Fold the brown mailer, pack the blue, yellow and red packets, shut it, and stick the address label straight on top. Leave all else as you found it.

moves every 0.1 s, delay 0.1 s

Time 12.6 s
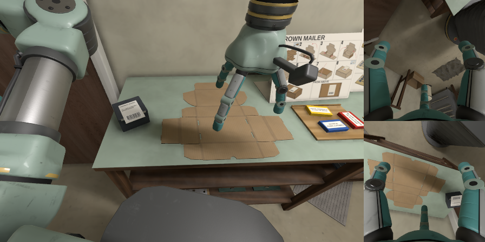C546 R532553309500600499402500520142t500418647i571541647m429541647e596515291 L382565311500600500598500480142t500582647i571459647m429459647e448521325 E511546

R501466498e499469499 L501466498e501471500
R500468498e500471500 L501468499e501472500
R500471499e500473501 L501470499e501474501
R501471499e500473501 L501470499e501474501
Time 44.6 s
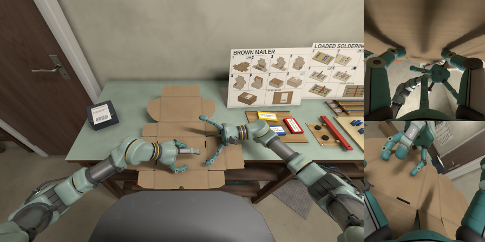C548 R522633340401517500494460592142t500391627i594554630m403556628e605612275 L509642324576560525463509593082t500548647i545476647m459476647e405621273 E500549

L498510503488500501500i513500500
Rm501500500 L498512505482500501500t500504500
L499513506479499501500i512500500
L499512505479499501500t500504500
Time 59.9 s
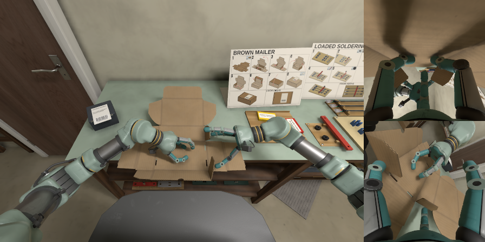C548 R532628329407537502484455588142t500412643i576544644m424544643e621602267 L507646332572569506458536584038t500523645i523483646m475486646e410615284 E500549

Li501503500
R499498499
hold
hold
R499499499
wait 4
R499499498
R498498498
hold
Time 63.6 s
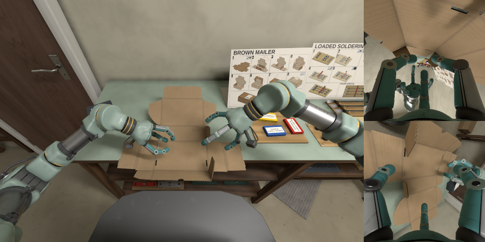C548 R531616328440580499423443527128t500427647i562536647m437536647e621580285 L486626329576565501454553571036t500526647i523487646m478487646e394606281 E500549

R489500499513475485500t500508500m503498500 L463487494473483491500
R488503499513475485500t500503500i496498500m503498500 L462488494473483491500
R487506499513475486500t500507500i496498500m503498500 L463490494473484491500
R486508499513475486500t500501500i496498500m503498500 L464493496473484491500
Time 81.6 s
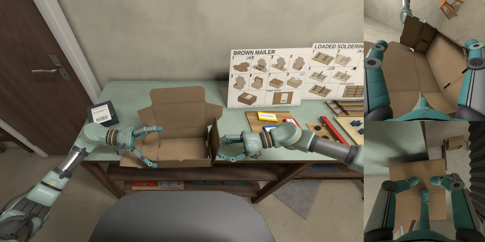C548 R538631326411545507468448421029t500477647i520512647m482512646e632580268 L478626330598518500490554417142t500591642i574457644m413449635e396619263 E500549

R485516510
R492520503m495502502
R495522500m492503502
R497519498m491503503
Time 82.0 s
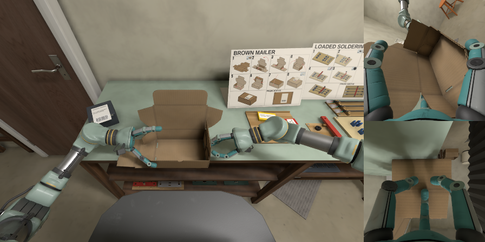C548 R534636329414551504471457415028t500477646i520512647m484510645e627581276 L478626330598518501491554417142t500591641i574457644m411448633e396619263 E500549

R497513498
Rm492504503
Rm492504503
Rm492504503
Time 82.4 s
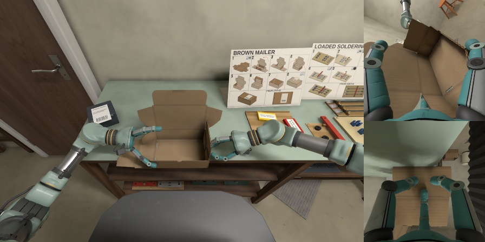C548 R534640330414551504471457414029t500477646i520512647m481510646e626583276 L478626330598518501490554417142t500592641i574457644m411448633e395619263 E500549

Rm492504503
Rm492504504
Rm492505504
hold
Rm491505503
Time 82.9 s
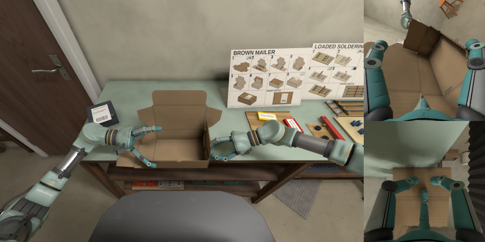C548 R534640329414551504471457414030t500477646i520512647m481511646e626584276 L478626330598519501490554417142t500592641i574457644m411448633e395619263 E500549

R504500498
R516500498m491505503
R528498498m491505503
R537496497t500499500i501501500
R541494497
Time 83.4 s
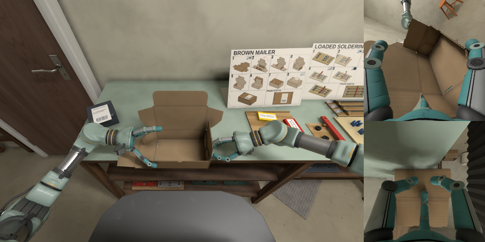C548 R538640329414551503471457415034t500477646i520512647m475515649e627583275 L478626330598518500490554417142t500591641i574457644m412449634e396619263 E500549

R542492497500500501500m498500500
R543490498t500499500i501500500m500500499
R543488497i501500500m504498498
R535490498500500501500m505497498
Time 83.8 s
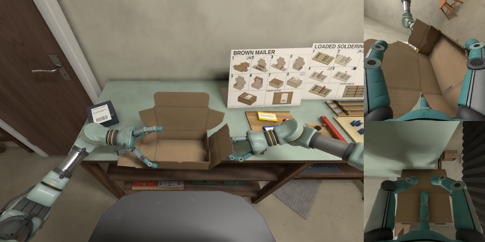C548 R550639329414551504471457415037t500476647i521512647m472515649e632580269 L479625330598518500490554417142t500591641i574457644m413449635e396620263 E500549

R522492498m505498498
hold
hold
R501499499
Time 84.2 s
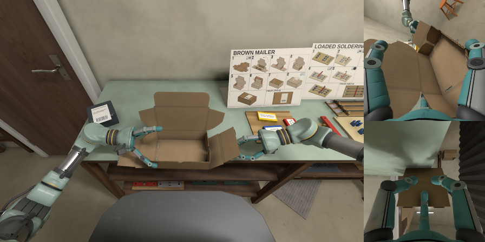C548 R559636328413550504471457415034t500475647i522512647m478513647e634578266 L479625330598518500490554417142t500591641i574457644m413449635e396620264 E500549

R500499499
hold
R492493499
R481483498 L499500499
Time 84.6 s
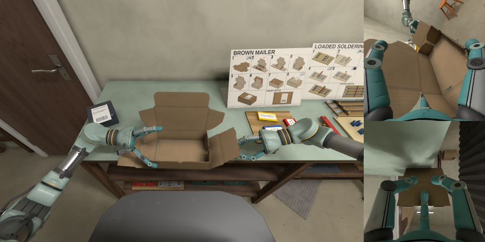C548 R560636328413550504471457415034t500475647i522512647m478513646e634578266 L479625330598518500490554417142t500591641i574457644m413449635e396620263 E500549

R469474499500500499500 L499501499
R462470499500500497500
R458472500500500495500
R455476500500500493500
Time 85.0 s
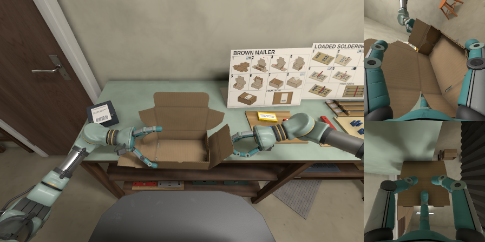C548 R551629328414551503471457415034t500475647i522512647m479513646e634576267 L478626330598518500490554417142t500591641i574457644m414449635e396620264 E500549

R454483501500500490500
R455490501500500487500e483484535
R460498500500500484500m499500501
R466506500500500482500
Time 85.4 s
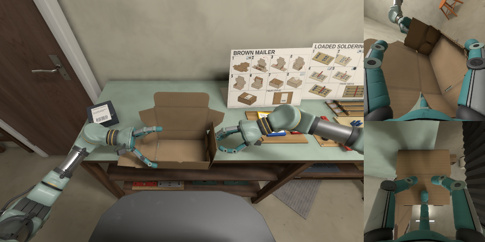C548 R537625329421561503466460415034t500475647i522512647m479513646e631572275 L478626330598518500490554417142t500591642i574457644m414449635e396620264 E500549

R476514499500501489500
R488519499500501500500m499500501
R496519499500501507500
R501514499500500507500
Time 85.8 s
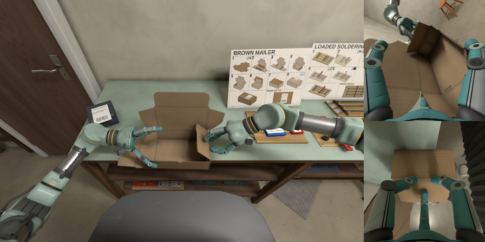C548 R530629329427568503462463415034t500475647i521512646m478513647e626569284 L478626330598518500490554417142t500591642i574457644m414449635e396620264 E500549

hold
Ri505499502
Ri506499503m503498499
Ri507498503m504498499
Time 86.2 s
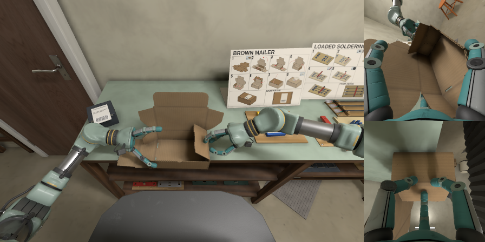C548 R531631330423564503465461415034t500475647i517514645m475514648e626573282 L478626330598518500490554417142t500591642i574457644m414449635e396619264 E500549

Ri508498503
Ri509498503m505497498
Ri510497504m505497498
R499506499500501503500m505497498
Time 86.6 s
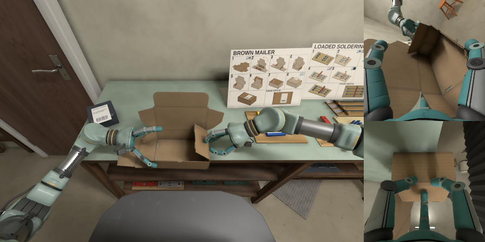C548 R531631330423564503465461415033t500475647i518514645m477513647e626573282 L478626330598518500490554417142t500591642i574457644m414449635e396619264 E500549

R500510500501500509500i511497504m504498499
R502516500501500513500i512497504
R502522500501500513500
R502523499501501509500i498501499
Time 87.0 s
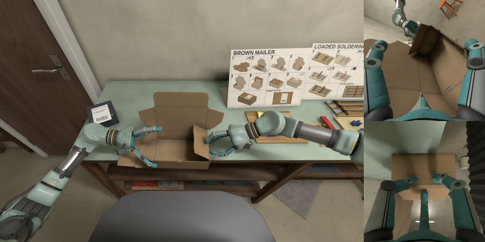C548 R531633330418557503469459414038t500475647i527511649m478513646e626577280 L478626330598518500490554417142t500591642i574457644m414449635e396619264 E500549

R502524499i494502498m505496499
R502521499i494502498m508494498
R501515499i496501499m511493497
Rm513491496
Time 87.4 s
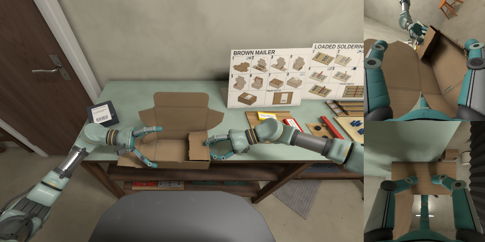C548 R531638330414551504471457414040t500475646i523512647m471517649e625584278 L478626330598518500490554417142t500591642i574457644m414449635e396620264 E500549

Rm515490495
Ri499500500m518488494
Rm519487494
Rm521487493
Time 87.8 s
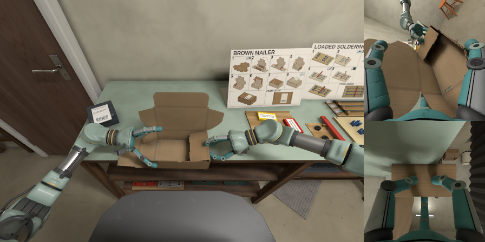C548 R531639330414551504471458414040t500475646i522512646m470518649e625585278 L478626330598518500490554417142t500591642i574457644m414449635e396620264 E500549

Rm522486492
Rm524485491
R501500499t500499500i500501500m522486491
R500490499m523485491
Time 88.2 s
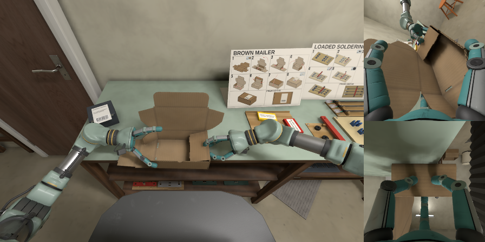C548 R531639330414551504471457414040t500475646i522512646m470518648e625585278 L478626330598518500490554417142t500591642i574457644m414449635e396620264 E500549

R499484499t500497500i501503501m523485490
R499481499500501497500m522486490
R497484499499500494500t500496500i501506500m516489491
R496489498499500492500t500497500i500507500m511493493
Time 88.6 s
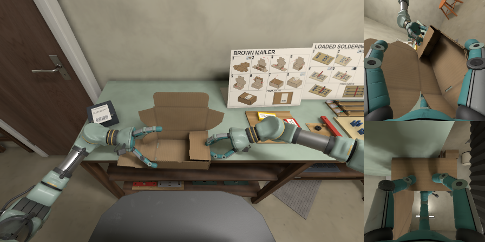C548 R531635330415553504470458414035t500472647i527512647m484509644e626582277 L478626330598518500490554417142t500591642i574457644m414449635e396619264 E500549

R495494498499500488500t500497500i500507499m504497496
R494497499499500484500t500499500m499500500
R493498499499500479500i499505500m496502502
R493500499499500475500m492505504e482465534
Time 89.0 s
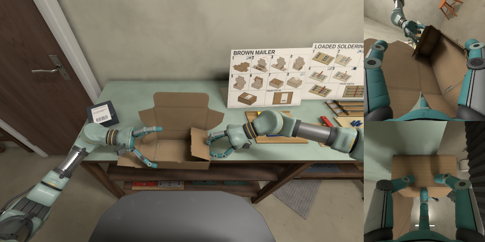C548 R530633330423564503465462415035t500469647i528516646m489506639e625576282 L478626330598518500490554417142t500591642i574457644m414449635e396619264 E500549

R492502499499500473500i498503500m489506505e476462538
R492504499499501471500m486508507e469465540
R491506499499501470500i499500500m482510509
R491509499499501469500i500497500m479512510
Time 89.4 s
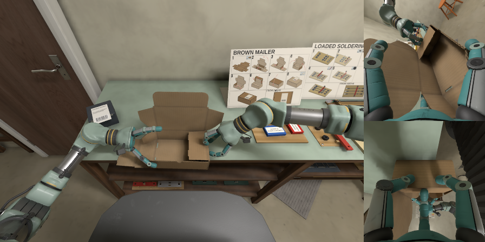C548 R529633330444583502455472415035t500469647i527520646m489506638e620564292 L478626330598518500490554417142t500591641i574457644m414449635e395619264 E500549

R491513499499500469500i500496500m475514511
R492518498499500469500m472516512
R495525498499500469500m468517513
R498533498498500469500m463520515
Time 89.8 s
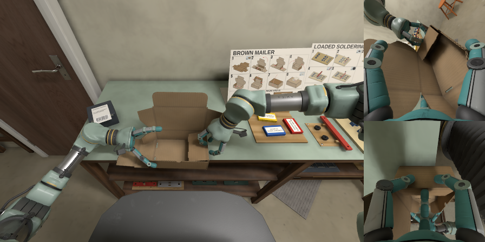C548 R528634331472596502449487415034t500469647i527516646m490507634e608554305 L478626330598518500490555417142t500592641i574457644m413449634e396619265 E500549

R500536498498500473500m459522517
R503535497498501481500m456522519
Rm454524521
Rm451525524
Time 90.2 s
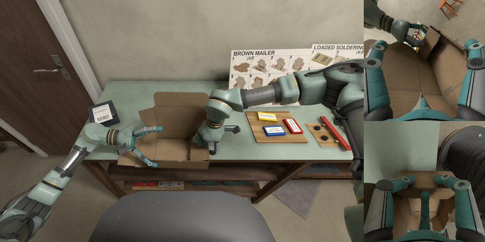C548 R528636332496600503447501415031t500469647i527516646m494506625e593549314 L479626331598517500490555417142t500590642i574457644m413448634e398620266 E500549

Rm448525525
R508526496497500498500m447525526
Rm446525526
Rm446525526
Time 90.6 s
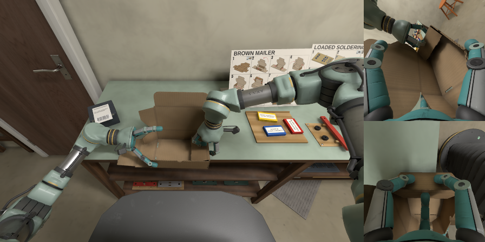C548 R528637332498600502447501415032t500469647i527515646m492506621e591549315 L479626331598518500490555417142t500591642i574457644m413448634e397620266 E500549

hold
Rt500499500m446524526
R506523497t500501500m446524526
Rt500498501
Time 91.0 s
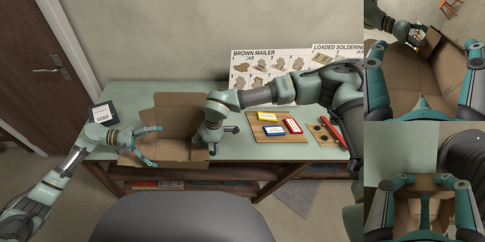C548 R528637332498600502447501415033t500468647i527516646m491507620e591549315 L479626331598518500490555417142t500591642i574457644m413449635e397620266 E500549

Rt500501500m446523526
Rt500498501
Rt500501500m446522527
Rm447521527
hold
Rt500499500m447520527
Rt500500499
Rt500498501
Rm447519527
Rt500501500
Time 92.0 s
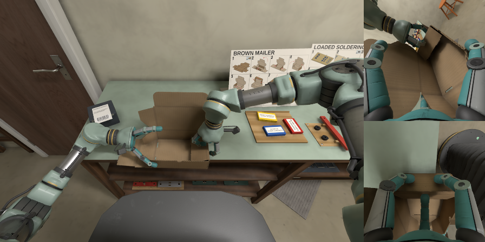C548 R528637332498600502447500415034t500468648i527516646m490507620e591549315 L479626331598518500490555417142t500591642i574457644m413449635e397620266 E500549

hold
Rm447518527
hold
Rm448517527
Rt500499500
Rt500500499m448517528
Rt500497501
R505523498t500498501
Rt500501500m448517528
hold
Rm448516528
hold
Rt500490502m456516528
R505517498499501502500t500457501i499499500m473513528
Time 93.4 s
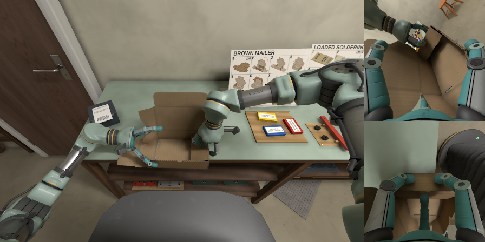C548 R528637332498600502447500415033t500469647i527516646m490506620e591549315 L479626331598518500490555417142t500591642i574457644m413449635e397620266 E500549

R505510498499501506500t500457500m478512527
R506503498499501511500m478512526
R507499497498500513500m478511525
R506499497498500516500t500497499m477511521e533513483
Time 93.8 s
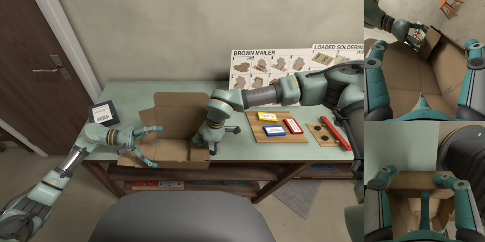C548 R528636331492600502447498415059t500426648i526515646m493506625e595549313 L479626331598518500491554417142t500591642i574457644m413449635e397620265 E500549

R505500497499500519500i505503500m477512518e535515480
R503500497499500522500t500501500i499500500m481510515e538520476
R501500497500500523500t500503500i506504500m477512513
R500499497500500524500t500504500
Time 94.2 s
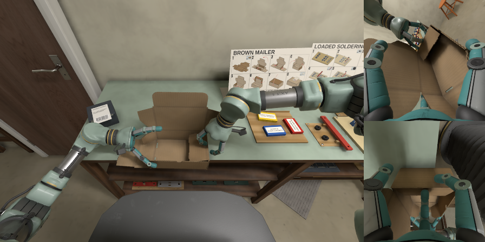C548 R529633331474596502448487415065t500424647i528516646m489508636e606552306 L478626330598518500490554417142t500592641i574457644m413449635e396619264 E500549

R500498497500500524500t500505500i507504500m480511508
R503495498501500524500
R505494498501500524500i503502500m496502500
R505495499501500524500
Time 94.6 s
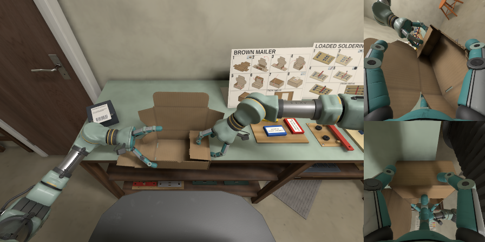C548 R528632329450586502453475415083t500430647i534519646m467519646e617560296 L479625330598518500490554417142t500592641i574457644m414449635e396619263 E500549

R505496500501500524500
R504497500501501519500
hold
Ri499501500
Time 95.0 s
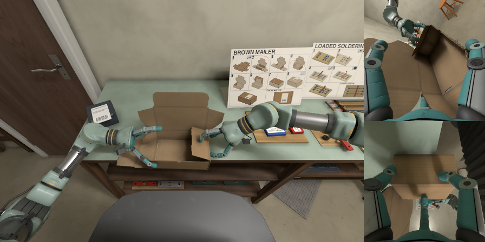C548 R529631329430571502461465415086t500430647i537519646m465520646e623568287 L478625330598518500490554417142t500592641i574457644m414449635e396619263 E500549

hold
R499498499
hold
hold
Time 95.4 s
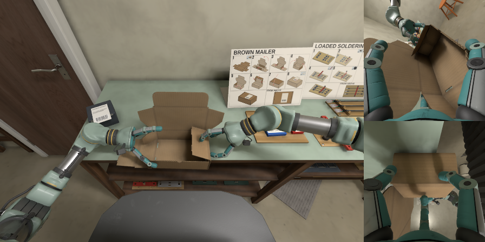C548 R529630330427568503462463415086t500430647i537520646m465520646e625570285 L478625330598518500490554417142t500592641i574457644m414449635e396619263 E500549

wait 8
R497500499500500493500t500503500i494499499m504498499
R495501499500500485500t500511501i484493497m514492497
R493501499499500479500t500520501i474487492m523486492
R493502499499500476500t500526500i470484487m528484488
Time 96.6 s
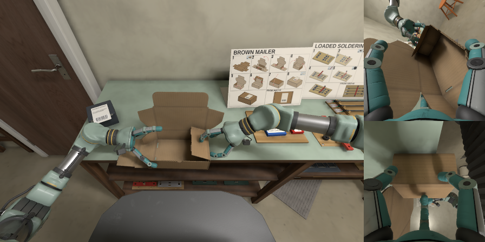C548 R528631330431572503460465415077t500434648i533518646m469518646e623568287 L478625330598518500490554417142t500591641i574457644m414449635e396619264 E500549

R493502500499500475500t500523497i475488488
R492504500500500475500t500517496i485496494m509495496
R492505500500500474500t500501499i527519510m469518511e459471536
R493508500500500474500t500500501i528524511m466520512
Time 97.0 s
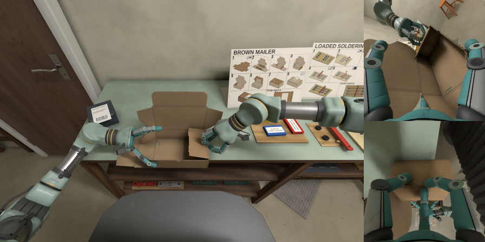C548 R527632329452587501453475415023t500463646i513501637m492504636e615559297 L478625330598518501490555417142t500591642i574457644m413449634e396619263 E500549

R493511500499500474500t500495501i534526508m457524511
R495513500499501474500t500499500i510510501
R496514499500501474500t500498500i498499499m486508499
R497515499500500476500t500505499i490494498m508495499
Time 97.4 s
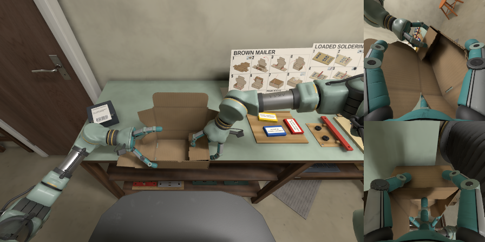C548 R526636330477597500448488415080t500460646i544526648m454527648e601552308 L479626330598518500490554417142t500591642i574457644m414449635e396620263 E500549

R498512499500500482500t500515496i480487495m528484495
Rt500519494i478487493m533481492
Rt500513497i487493497m521488496
Rt500514497i487495497m512492498
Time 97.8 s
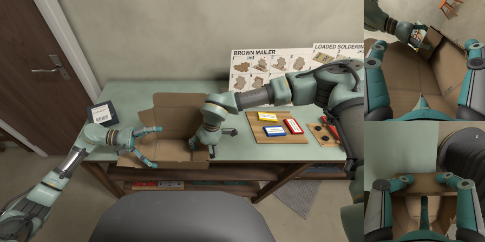C548 R526640330499600500446499416049t500469644i528515644m469518644e588549314 L479626330598518500490554417142t500591642i574457644m414449635e396619263 E500549

Rt500511499i493497499m503497501
Rt500508499i497499500m499498501
Rt500503500i502501502m496500502
R498500498t500502500i504502502m495500502
